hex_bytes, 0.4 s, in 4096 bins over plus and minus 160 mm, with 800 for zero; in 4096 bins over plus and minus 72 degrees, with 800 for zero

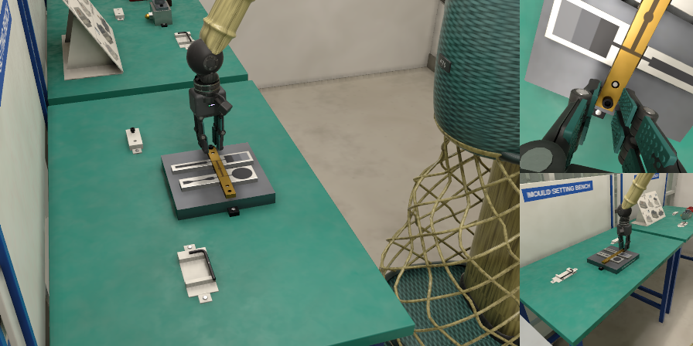R -127 790 1320, 1 100 0, -91 1 -40, 26. Camera 852, 0 56 83, 100 0 0

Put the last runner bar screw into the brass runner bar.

7D382C74B8007FF7ABC5E
